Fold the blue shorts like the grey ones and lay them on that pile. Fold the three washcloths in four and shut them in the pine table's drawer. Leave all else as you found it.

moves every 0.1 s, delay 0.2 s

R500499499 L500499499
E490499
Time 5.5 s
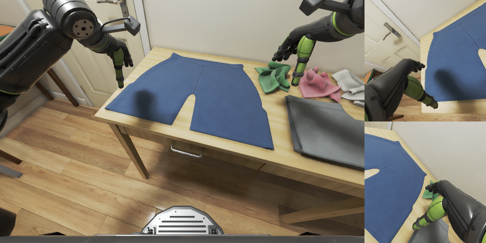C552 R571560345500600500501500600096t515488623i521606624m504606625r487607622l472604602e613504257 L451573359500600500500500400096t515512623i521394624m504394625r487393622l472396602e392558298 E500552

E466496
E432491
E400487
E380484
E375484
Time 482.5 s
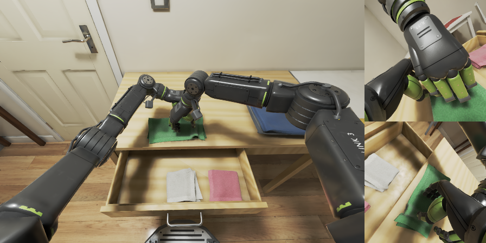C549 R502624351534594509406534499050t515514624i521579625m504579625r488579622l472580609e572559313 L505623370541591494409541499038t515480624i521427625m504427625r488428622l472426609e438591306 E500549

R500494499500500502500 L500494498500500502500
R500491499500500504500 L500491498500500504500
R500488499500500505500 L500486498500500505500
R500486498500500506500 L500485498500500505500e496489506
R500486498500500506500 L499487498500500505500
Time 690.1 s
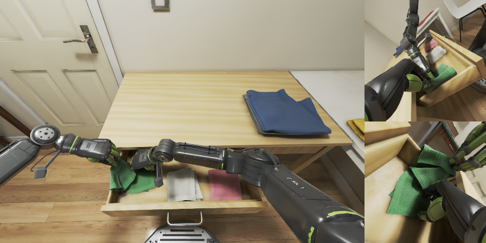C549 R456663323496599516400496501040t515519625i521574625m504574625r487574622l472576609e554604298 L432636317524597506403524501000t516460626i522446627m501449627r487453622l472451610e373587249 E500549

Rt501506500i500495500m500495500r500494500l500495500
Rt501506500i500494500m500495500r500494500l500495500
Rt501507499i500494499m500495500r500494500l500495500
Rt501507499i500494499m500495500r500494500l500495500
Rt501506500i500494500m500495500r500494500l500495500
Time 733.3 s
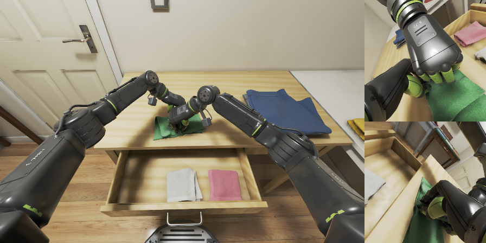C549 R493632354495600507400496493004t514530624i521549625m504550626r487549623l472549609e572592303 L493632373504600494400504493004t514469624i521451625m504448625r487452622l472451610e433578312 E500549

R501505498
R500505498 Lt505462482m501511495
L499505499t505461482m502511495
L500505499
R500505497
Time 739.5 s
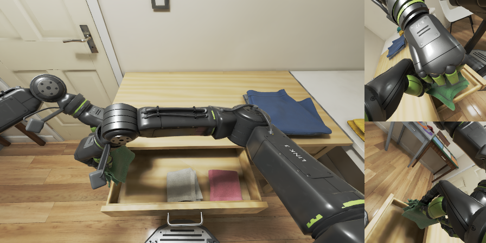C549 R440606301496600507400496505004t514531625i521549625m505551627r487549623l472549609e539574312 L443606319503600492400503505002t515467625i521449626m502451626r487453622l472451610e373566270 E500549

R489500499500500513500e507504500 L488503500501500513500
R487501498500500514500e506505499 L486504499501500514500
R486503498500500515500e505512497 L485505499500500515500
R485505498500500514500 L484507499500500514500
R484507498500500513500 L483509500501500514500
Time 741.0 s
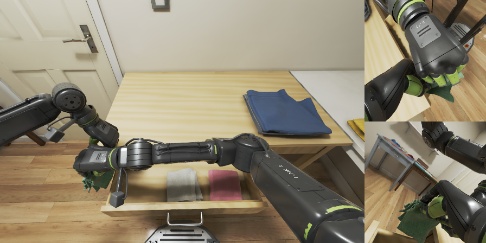C549 R425617299450587507413450505003t514533624i522550626m505552628r487549623l472549609e545594304 L428618318456590493410457505002t515467625i521450626m502451625r487453622l472451610e375566274 E500549

hold
hold
hold
hold
hold
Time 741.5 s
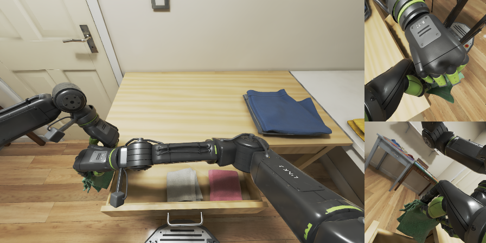C549 R425617299450587507413450505003t514533624i522550626m505552628r487549623l472549609e545594304 L428618318456590493410457505002t515467625i521450626m502451625r487453622l472451610e375566274 E500549

hold
hold
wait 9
R496501500500500501500 L496501501501500501500
R492503501500501502500 L491503501
R494507500500501502500 L492508500500500502500
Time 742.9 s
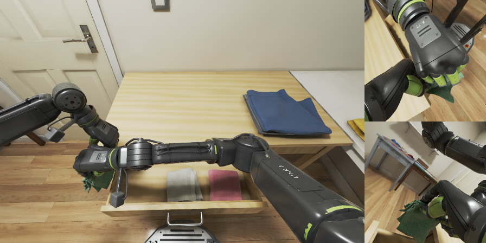C549 R424617299450586507414450505003t514533624i522550626m505552628r487549623l472549609e545594304 L428618318456590493410457505002t515467625i521450626m502451625r487453622l472451610e375566274 E500549

R499511500 L498512500
R505515500500500502500 L505516501500501502500
R510517500 L509517501
R512515500 L511514500501500501500
R514512499 L513511499
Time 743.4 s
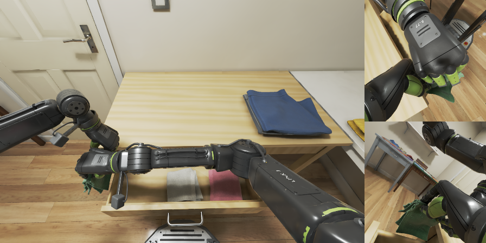C549 R423623300448585507415447505003t514533624i522550626m505552628r487549623l472549609e544598301 L426625319454588493411454505002t515467625i521450626m502451625r487453622l472451610e375568274 E500549

R516510499 L516510499
R519509499 L518508500
R520508499 L519507500
R520508499 L520507500
R519508499 L519508500
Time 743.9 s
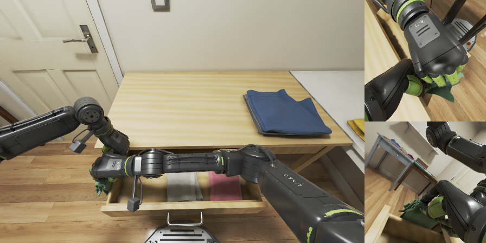C549 R431629300448585507415447506003t514533624i522550626m505552628r487549623l472549609e552602299 L434631319453588493411454505002t515467625i521450626m502451625r487453622l472451610e378572278 E500549

R518509499 L518509499
R518509498 L517509499
R518510498 L517509500e509504510
R517510499 L517509500
R517509499500500501500 L517509500
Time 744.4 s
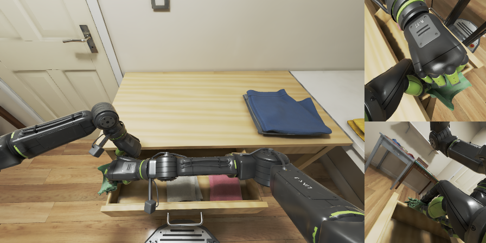C549 R440634300448585507415447505003t514533624i522550626m505552628r487549623l472549609e561604297 L443636318454588493411454505002t515467625i521450626m502451625r487453622l472451610e383576283 E500549

R517509499 L517509500
R517510499 L516509500
R517511499 L516510499
R516511498 L516511499
R516511498 L516511500
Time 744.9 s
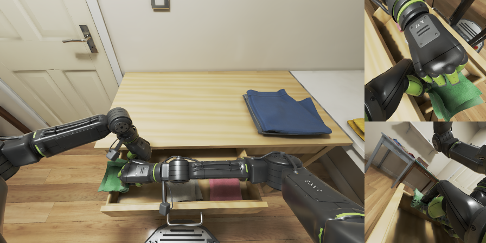C549 R448640300447584507416447505003t514533624i522550626m505552628r487549623l472549609e569605295 L452642319453588493411454505002t515467625i521450626m502451625r487453622l472451610e389580288 E500549

R516511499 L516510500
R516510499 L516510500
R517510499 L516510500
R517510498 L516509499
R517510498 L516509500
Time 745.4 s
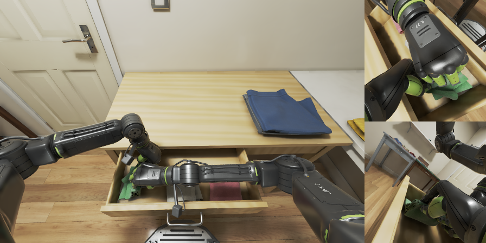C549 R457646299447584507416447505003t514533624i522550626m505552628r487549623l472549609e576605292 L460648318454588493411454505002t515467625i521450626m502451625r487453622l472451610e395584291 E500549

R515508499 L515508500
R514507499 L514506500
R512505499 L511505500
R508503498 L508503499
R504501499 L504501500
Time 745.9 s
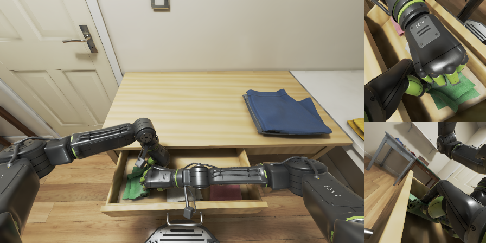C549 R465651299447585507416447505003t514533624i522550626m505552628r487549623l472549609e583604290 L468653318454588493411454505002t515467625i521450626m502451625r487453622l472451610e402588294 E500549

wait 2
L499499500
Rt506537483i497478489r501498499 Lt504462482i497522489
R500499499t504525490i498489495m499494495r500506500l498507501 Lt503473489i499510495m502502497r499492501l498494501
Rt502501499i500511500m499512498r500515500l498521502 Lt500498498i500489500m501484500r498479502l497482502
R501499499501501500500t501482501i500528501m500524498r500525500l500528500 L500499499500500501500t499518500i500473500m500471501r500471500l500470500
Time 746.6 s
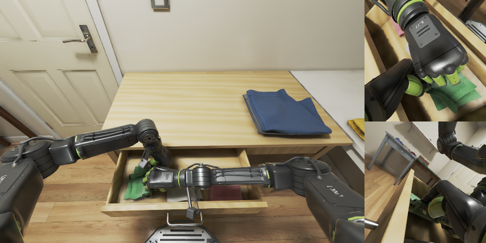C549 R466652299447585507416447505003t514533624i521551626m505552628r487550623l472550609e584603290 L469654318454588493411454505002t516467625i522450626m502451625r487452622l472450610e403589295 E500549

Rt502478501i500524500m501524498r500523499 Lt499523500i499477499m501478500r500478499
Rt501481500i500519498r501514499 Li499481499m502484499r502489498
Rt500493499i500506498r501507499l501506499 Lt500507499i499493499r501495499l502495499
R501500500500500499500t500499500m500501500 Lt500501500m500497500l501498499
Rt500501500 Lt500499500
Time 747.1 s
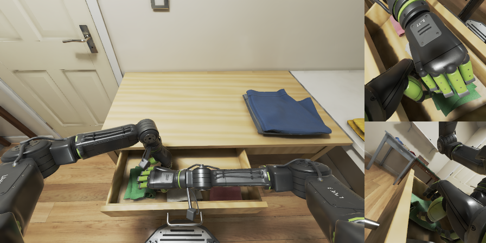C549 R466652299447584508416447506051t515513624i521579625m504579625r487578622l471579610e585604289 L469654318453588493412453505050t515487624i521421625m504422625r487422622l472420610e404589295 E500549

R501499499l501501500 L501498498
hold
R502499499 L502499499
R502499499
R502499499 L502499500
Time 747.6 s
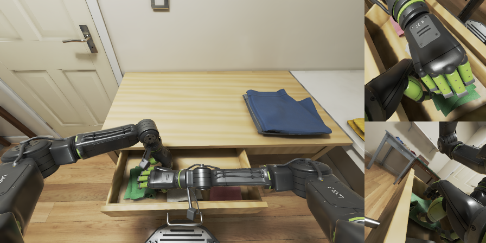C549 R467652299448585508415447506051t515514624i521580625m504579625r488580622l473582609e585604289 L470653318453588493412453505051t515486624i520421625m504421625r488420622l472418609e404589295 E500549

R503499499 L503499499
R503499499 L503499499
R503499500 L503499499
R505498500 L505498499500500499500
R506497499501500499500 L506497499
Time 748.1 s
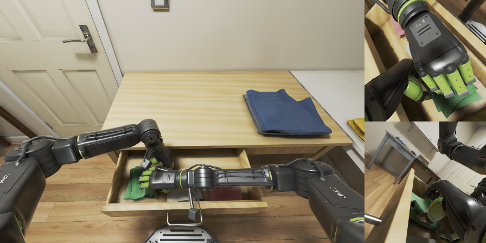C549 R468652299448585508415447506051t515514624i521580625m504579625r488580622l473582609e586603289 L471654318453588493412453505051t515486624i520421625m504421625r488420622l472418609e405590296 E500549

R507495499501500498500 L508495499500500499500
R508493499500500498500 L509493499500500498500
R510492499 L510491499
R511491499500500498500 L510490499500500498500
R511488498500499496500 L511488499500500496500
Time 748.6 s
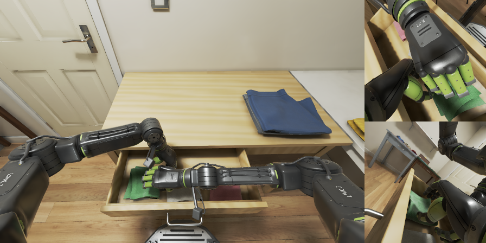C549 R472650299450586509414449505051t515514624i521580625m504579625r488580622l473582609e589601289 L475652318455589493411455505051t515486624i520421625m504421625r488420622l472418609e406590297 E500549

R511485498500499495500 L511485499500500495500
R512483497500500494500 L510481498500500494500
R513481496500500494500 L510479498500500494500
R513478496500500494500 L508478498500500494500
R513479496500500494500e508475509 L505479497500500494500
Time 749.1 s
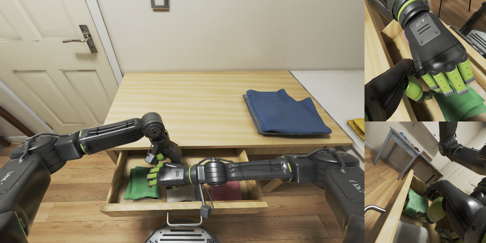C549 R479642298458590508410458505051t515514624i521580625m504579625r488580622l473582609e595592292 L481643318464593493407464505051t515486624i520421625m504421625r488420622l472418609e407588298 E500549

R513480496500500494500e507475509 L501480498500500494500
R513482497500500493500e506478507 L498482498500500494500
R513482496499500493500e506478506 L496483498500500494500
R512482496500500494500 L494483498500500494500
R513482496500500494500 L492484498500500494500
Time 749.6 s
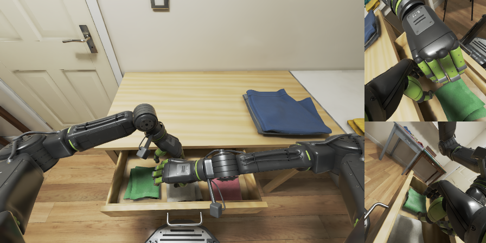C549 R487632296469595508405469506051t515514624i521580625m504579625r488580622l473582609e599580295 L482633317475596493403475505051t515486624i520421625m504421625r488420622l472418609e402586297 E500549

R512484496500499494500 L490486497500500494500
R508490497 L493491498
R503496499500500499500
L501499499499500500500
L501499499
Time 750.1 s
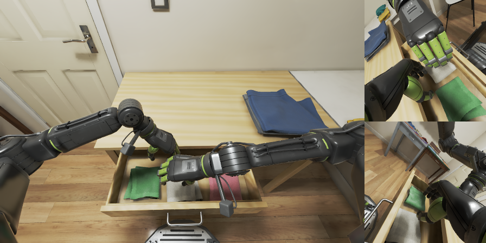C549 R492626295476597508403476505051t515514624i521580625m504579625r488580622l473582609e602572296 L479627316482598494402483505051t515486624i520421625m504421625r488420622l472418609e397584293 E500549

hold
hold
hold
R499499499
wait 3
R508495503500501499500t500495500i500504500m500505500r500505500l500504500 L497496500502497499500t500488500i501511500m500512500r500512500l500512500
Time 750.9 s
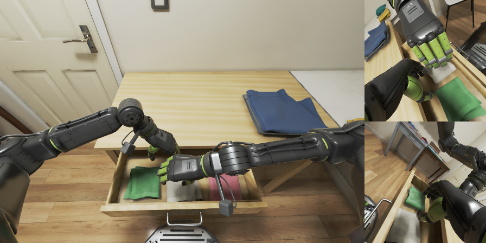C549 R492626296476597508403476505051t515514624i521580625m504579625r488580622l473582609e601572296 L479627316482598493402483505051t515486624i520421625m504421625r488420622l472418609e397584293 E500549

R517490507499503498500 L494492501504494498500
R525485510499505496500l500504500 L492488502505492497500t500489500i500511500m500512500r500512500l500511500e485492491
R530483513499506495500 L490486503506490496500t500490500i500511500m500507500l500505500
R532483515499506495500 L489486504507488496500t500492500i500506500m500505500r500505500l500505500
R531484516499506495500 L489487505507488496500t500497500i500504500m500505500r500505500l500505500
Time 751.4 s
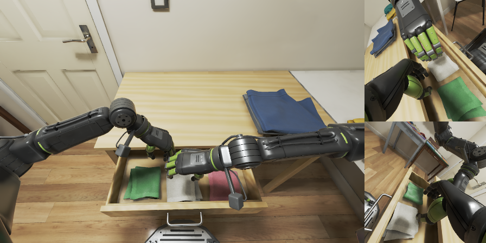C549 R502620300482598508403481512060t515509624i521584625m504584625r488585622l473587609e609562292 L476623318487599498401487492023t515473624i521435625m504435625r488434622l472432609e391581289 E500549

R529484517500506495500 L489489505507488496500t500497500i500502500
R528485517500506496500 L489491505507488496500t500495498i500503499m500502499
R527486518499508497500e514485481 L489493506508488495500t500498500i500501500m500501500
R527487519499510498500e512489481 L489493507508488495500t501495499i500502500m500502500
R525487520500510498500e512493482 L489494507508488495500t501491497i499505499m501503499
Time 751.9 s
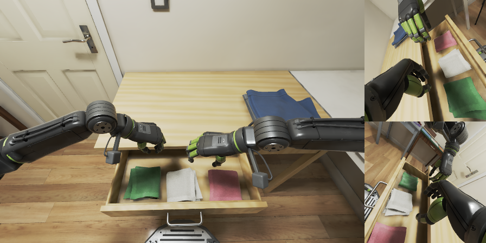C549 R517613309489599509403488522060t515509624i521584625m504584625r488585622l473587609e617553283 L471618321494599508404496471011t515465623i521440625m504440625r488439622l472437609e384579282 E500549

R525487520500510499500e511494482 L489495507508487495500t500499500i499500500m500501500
R524488520500510499500 L489495508508487496500t499505502i500498501m500498501
R523489520500511498500 L489496509508487496500m500498501
R521490521500511498500 L490497509508487495500
R519491520500510499500 L490498508508487495500
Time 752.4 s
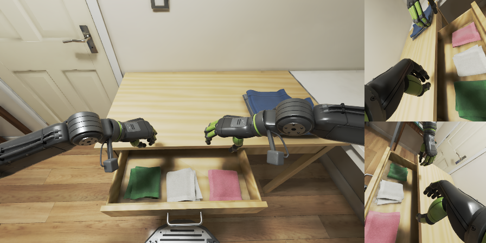C549 R531607320493599509409490541060t515509624i521584625m504584625r488585622l473587609e623549274 L465615326499597522414511450009t515464624i521440625m504440625r488439622l472437609e377578273 E500549

R517493519500509499500 L491498507508488495500
R516494518500509499500 L491499507508488495500
R515495517500509499500 L492499508508487494500
R514495518500508499500 L492500508508487494500
R513495518500507499500 L492500508508488494500
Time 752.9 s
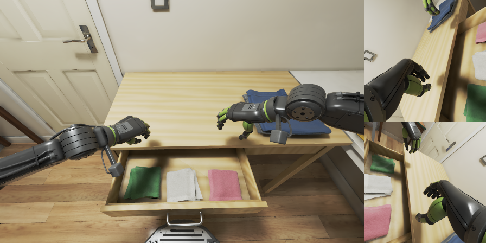C549 R541603331497599510418492557060t515509624i521584625m504584625r488585622l473587609e624548270 L460615332502593537430527434012t515466625i521440626m504440626r488439622l472437609e374580265 E500549

R511496516500508499500 L493500507508488495500
R509497514500507500500 L493499507507488495500
R508498513501506500500 L494500506506489495500
R506498510501505500500 L496500504505492497500
R503498507500504499500 L497499503504494498500
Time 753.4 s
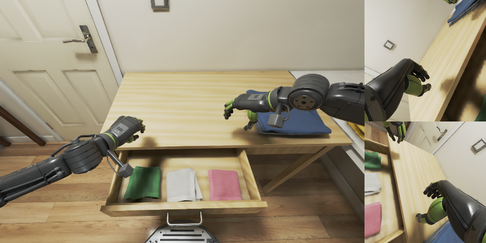C549 R547601340499600510427493568060t515509624i521584625m504584625r488585622l473587609e624547271 L456615337502587549450543425012t515466625i521440626m504440626r488439622l472437609e375587260 E500549

R501499503 L499499501
hold
hold
hold
L500499499 B499500500
B492500500
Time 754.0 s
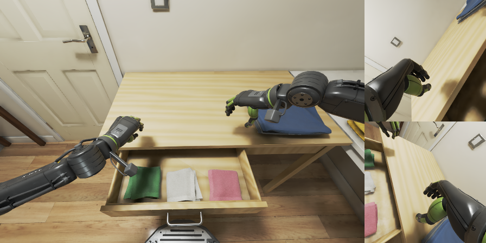C549 R549601343501600510430493571060t515509624i521584625m504584625r488585622l473587609e623547272 L455615338500585553457548424012t515466625i521440626m504440626r488439622l472437609e376591258 E500549

B480500500
B465500500
B453500500
B445500500
B441500500
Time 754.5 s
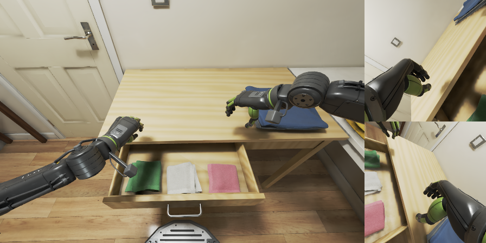C549 R549601341501600509430494571060t515509624i521584625m504584625r488585622l473587609e624547272 L455615337500585553457548423012t515466625i521440626m504440626r488439622l472437609e376590258 E500549

B442500501
B447500501
B456500500
B467500500
B480500500
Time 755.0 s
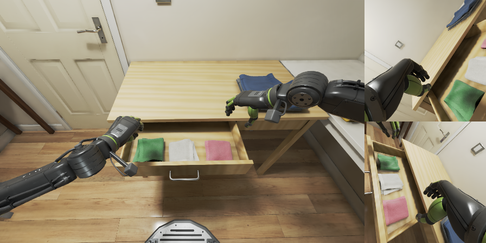C549 R549601343501599510430493571060t515509624i521584625m504584625r488585622l473587609e623547276 L455614339500585553457548424012t515466625i521440626m504440626r488439622l472437609e376591262 E500549

hold
hold
hold
hold
hold
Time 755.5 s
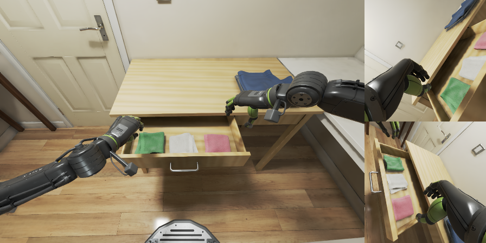C549 R549601343501600510430494571060t515509624i521584625m504584625r488585622l473587609e623547273 L455615339500585553457548424012t515466625i521440626m504440626r488439622l472437609e376591258 E500549

hold
hold
hold
hold
hold
